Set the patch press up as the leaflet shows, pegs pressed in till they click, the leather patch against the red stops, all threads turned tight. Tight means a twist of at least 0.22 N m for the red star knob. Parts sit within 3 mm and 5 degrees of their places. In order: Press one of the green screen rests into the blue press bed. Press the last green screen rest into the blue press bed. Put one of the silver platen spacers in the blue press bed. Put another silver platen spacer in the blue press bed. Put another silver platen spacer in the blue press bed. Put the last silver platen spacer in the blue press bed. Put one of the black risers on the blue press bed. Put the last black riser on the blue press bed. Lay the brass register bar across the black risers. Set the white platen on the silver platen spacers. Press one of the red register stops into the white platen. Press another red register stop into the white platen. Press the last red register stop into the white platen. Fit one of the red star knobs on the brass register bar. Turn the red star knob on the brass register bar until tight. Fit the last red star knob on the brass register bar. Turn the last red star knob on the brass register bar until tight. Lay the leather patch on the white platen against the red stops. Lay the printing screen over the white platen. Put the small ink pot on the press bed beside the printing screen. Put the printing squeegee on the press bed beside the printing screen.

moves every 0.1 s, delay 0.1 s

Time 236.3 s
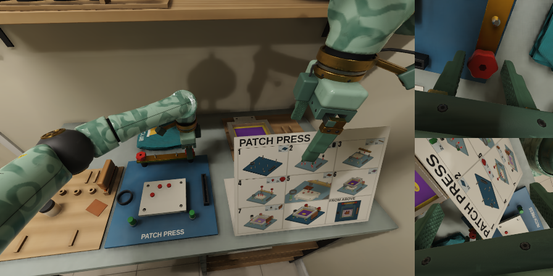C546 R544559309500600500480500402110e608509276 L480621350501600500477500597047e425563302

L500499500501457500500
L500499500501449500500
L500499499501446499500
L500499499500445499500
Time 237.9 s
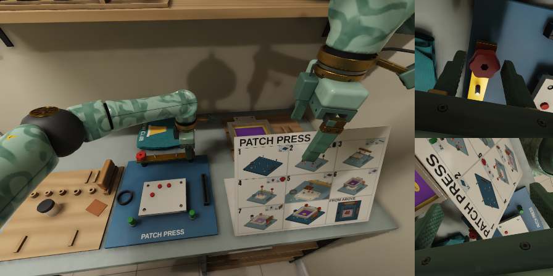C546 R544559309500600500480500402110e608509276 L480620350500600500527500404047e425550305

L500499500501446500500
L500499499500447499500
L500499499500455499500
L500499500500467500500
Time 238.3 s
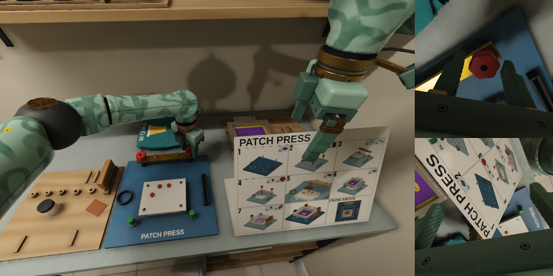C546 R544559309500600500480500402110e608509276 L480620350501600500586500449047e425547306

L500500500500482500500
hold
hold
L499499499500500500476
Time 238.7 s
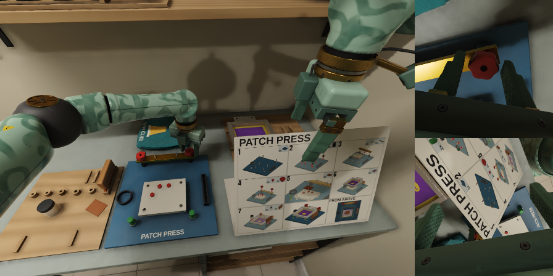C546 R544559309500600500480500402110e608509276 L480620350500600500593500463047e426546306

hold
hold
hold
L499499500500501500500
L499499500500511500490
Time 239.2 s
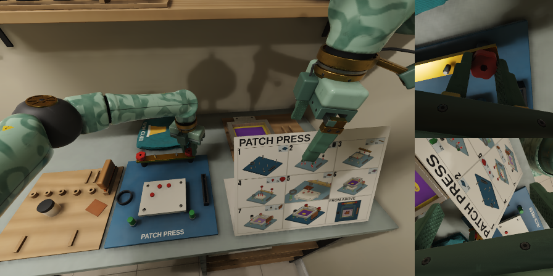C546 R544559309500600500480500402110e608509276 L480620350501600500593499463030e425546306

L499499500500523500500
L499499500500534500500
L499499500500539501500e499503499
L499499500500534501500
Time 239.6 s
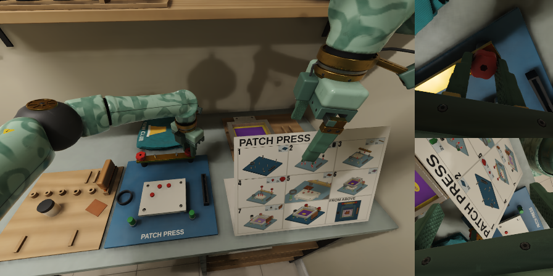C546 R544559309500600500480500402110e608509276 L480620350501600500567499426030e425548305

L499499500500526501500
L499499500500522501500
L499499500500520501500
L499499500500519501500
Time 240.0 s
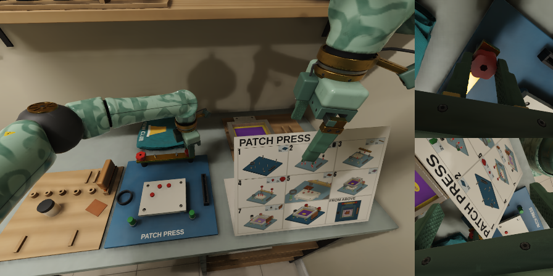C546 R544559309500600500480500402110e608509276 L480620350501600500538499408030e424550305

L499499500500519501500
L499499500500519501500
L499499500500519501500
L499499500500519501500
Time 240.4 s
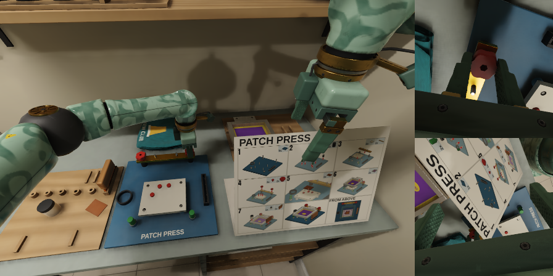C546 R544559309500600500480500402110e608509276 L480620350501600500511500401030e424551305

L499499500500519501500
L499499501501519501500
L499499501501519501500
L499499501500516501500
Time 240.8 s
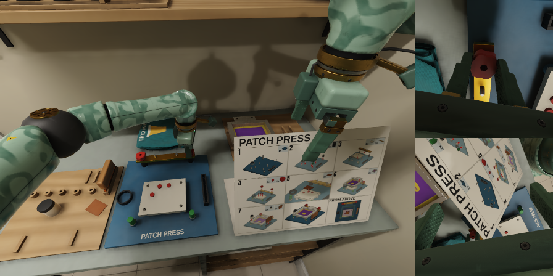C546 R544559309500600500480500402110e608509276 L480620350501600500485500401030e424553305

L500500500500494500500
hold
hold
hold
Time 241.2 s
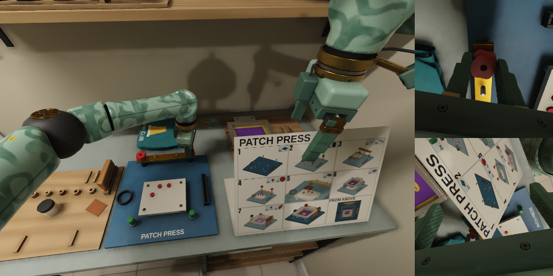C546 R544559309500600500480500402110e608509276 L480620350501600500489500401030e424553305

hold
L500500500500499500515
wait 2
L500499499
L500495499
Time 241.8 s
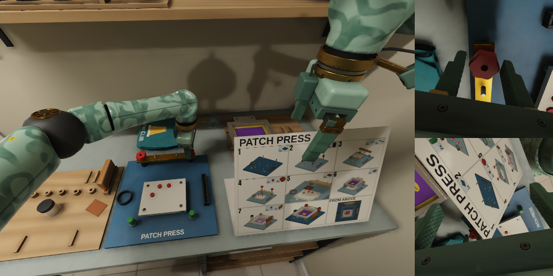C546 R544559309500600500480500402110e608509276 L480620350501600499490499401045e425553305

L500486499
L494481495500499500500
L482483487500498500500
L473488482500494500500
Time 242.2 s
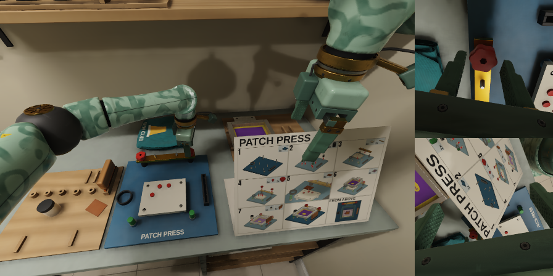C546 R544559309500600500480500402110e608509276 L478615348501600500491500400045e418549304

L473493481500488499500
L474498481500483499521
L472499481500481500500
L469499479499481500500
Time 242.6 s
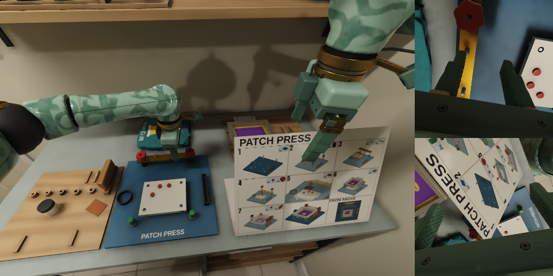C546 R544559309500600500480500402110e608509276 L467612340501600501510500401059e404546300

L466500476499481500500
L463500474500481500500
L462500473500481500500
L461500473499481499500
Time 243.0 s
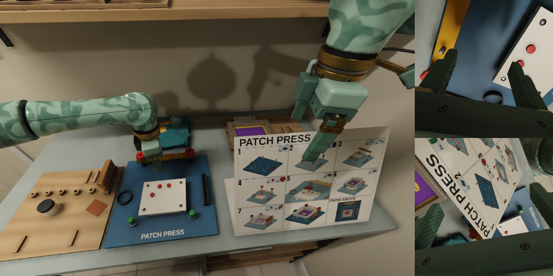C546 R544559309500600500480500402110e608509276 L452612330501600501538500407066e388544291

L461500472499481499500
L461500472499481500500
L461500473499481500500
L461501473499481500500
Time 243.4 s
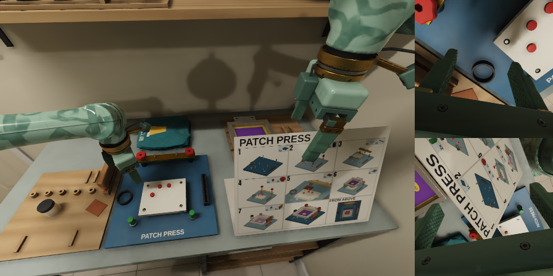C546 R544559309500600500480500402110e608509276 L435612319502600501562499422066e373542276

L463502474500480500500
L467503477500481501500
L470505479499481500500
L473507481499482500500
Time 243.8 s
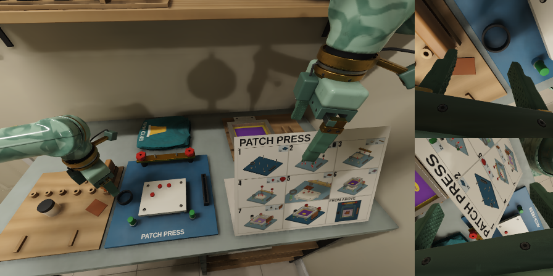C546 R544559309500600500480500402110e608509276 L420613309502600501582499443066e364542261

L475509482500484500500
L478514484500489500500
L479523485
L483527488
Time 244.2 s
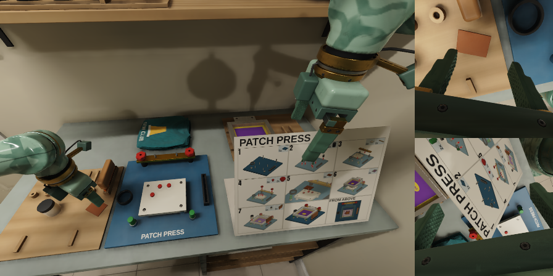C546 R544559309500600500480500402110e608509276 L409619302502600501592499461066e360543250

L491525493
L497518498
L500508500500500501500
hold
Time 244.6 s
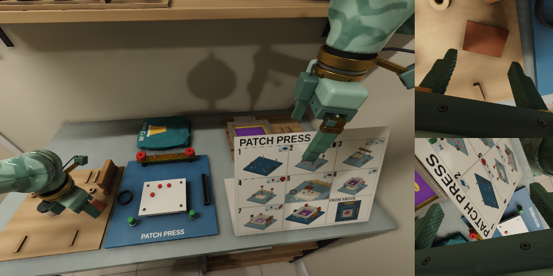C546 R544559309500600500480500402110e608509276 L405629299502600501592499461066e360545249

L500499499
hold
L499503500
L498512500
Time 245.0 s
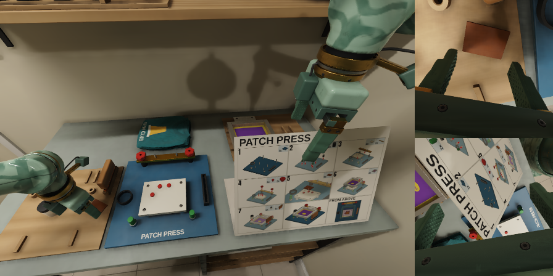C546 R544559309500600500480500402110e608509276 L405629299501600501592499461066e360545250

L498516500
L499512500
L501506500
hold
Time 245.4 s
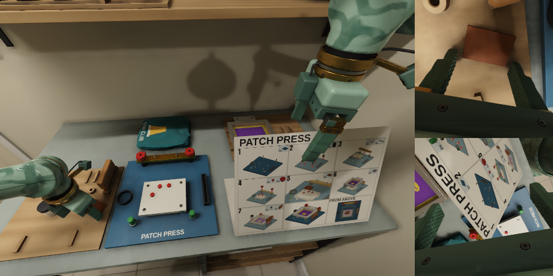C546 R544559309500600500480500402110e608509276 L405634299501600501592499461065e360546251

hold
hold
L500501500500500500486
hold
L500500500500499501500
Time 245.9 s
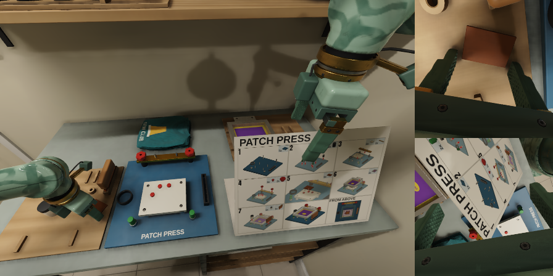C546 R544559309500600500480500402110e608509276 L405634300501600500592499461054e360547251

hold
L500495500
L500485500500500500496
L505474501
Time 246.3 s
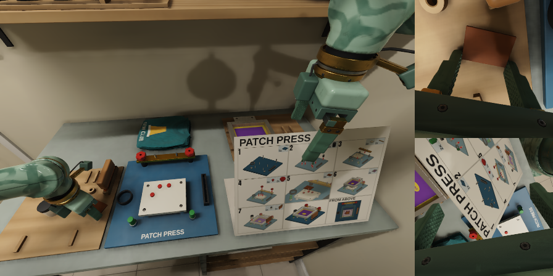C546 R544559309500600500480500402110e608509276 L405633300501600500592499461054e360546250

L514467501e500489503
L525470503500497500500e503491513
L535480504500492500500
L542490505500488500500
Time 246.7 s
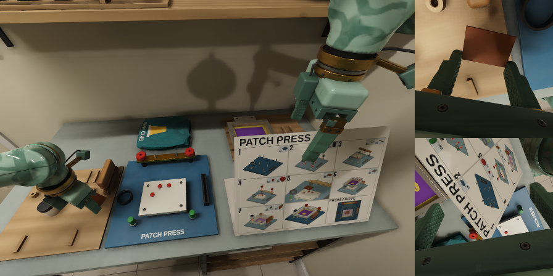C546 R544559309500600500480500402110e608509276 L412620300501600500593500464054e361543255

L547495506500485499500
L550497505500485499500
L550498505500486499500
L550499505500486499500
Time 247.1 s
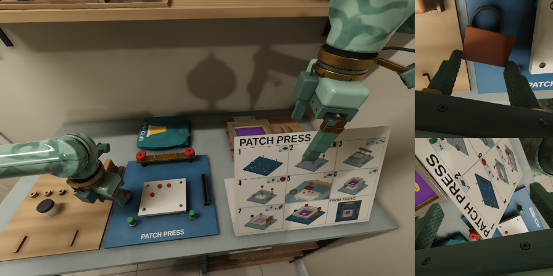C546 R544559309500600500480500402110e608509276 L433618302500600500599500485054e371543274

L549500505500484499500
L546501505500485499500
L540502505500489499500
L532502503501493499500
